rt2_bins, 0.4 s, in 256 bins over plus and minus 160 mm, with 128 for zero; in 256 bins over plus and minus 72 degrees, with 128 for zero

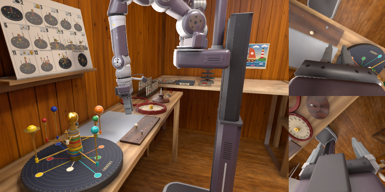R 177 -446 297, 0 0 -100, -47 -88 0, 94. L 301 320 158, -13 -3 -99, -26 97 0, 30. Base. Camera -37 1040 426, 33 -91 -24, -94 -34 0

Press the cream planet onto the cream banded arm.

0 128 128 128 128 128 128 0 132 92 102 127 131 99 174 128 128 128
